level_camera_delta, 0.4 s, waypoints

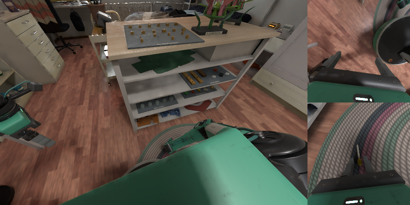R 230 1019 356, 48 75 46, 68 1 -73, 30. L -392 346 152, 0 100 -1, 82 0 -58, 110. Base. Camera 1049, 0 76 65, 100 0 0

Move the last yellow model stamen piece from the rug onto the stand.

R500510500500500499500 L500500500500499500500 B500499500
